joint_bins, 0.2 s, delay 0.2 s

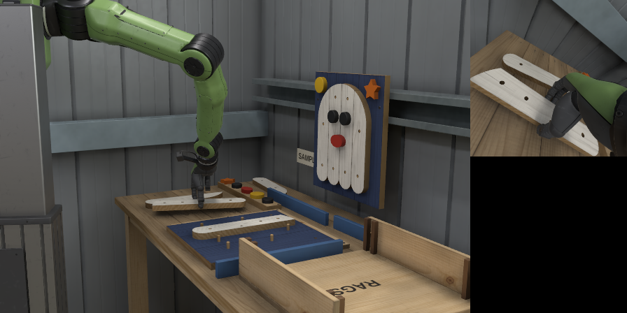R joints -55 65 92 3 60, 228 -469 35, 0 0 -100, 99 12 0, 49, tips 15 14 124, 24 78 125, 6 78 125, -10 41 58. Torso joints 880. Base. Camera -1419 -463 486, 98 -7 -19, -7 -100 0

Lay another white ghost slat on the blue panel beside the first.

130 125 127 128 125 91 128 128 128 128 128 128 128 128 128 128 128 128 136 128 128 128
